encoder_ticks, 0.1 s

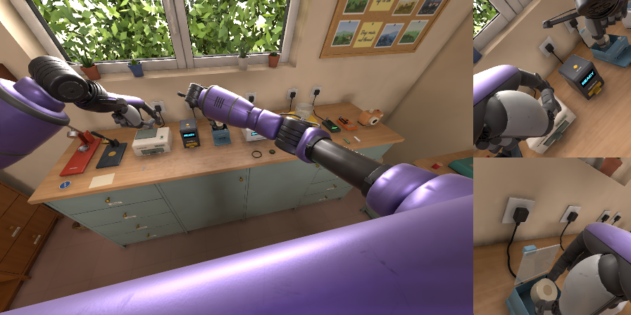R joints 72 0 -67 55 14 -96 100, 1016 -102 100, 21 -2 -98, 59 -79 14, 27, tips 26 46 218, 26 118 219, 11 79 110, -17 75 98, -39 73 89. L joints 65 43 -50 113 53 -88 40, 778 267 234, 0 0 -100, -97 26 0, 0, tips 57 -137 166, 51 -192 212, 9 -70 112, -18 -66 103, -38 -66 96. Torso joints 532. Camera 121 -18 690, 68 -15 -72, -22 -98 0
2869,2050,1291,2679,2206,953,3181,27,26,46,218,26,118,219,11,79,110,-17,75,98,-39,73,89,2789,2537,1481,3331,2653,1043,2498,0,57,-137,166,51,-192,212,9,-70,112,-18,-66,103,-38,-66,96,532

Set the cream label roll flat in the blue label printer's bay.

2862,2054,1288,2688,2197,957,3192,12,27,60,215,29,105,216,12,79,110,-17,75,97,-38,73,89,2789,2537,1481,3331,2653,1043,2498,0,58,-136,166,51,-192,212,9,-70,112,-18,-66,103,-38,-66,95,532
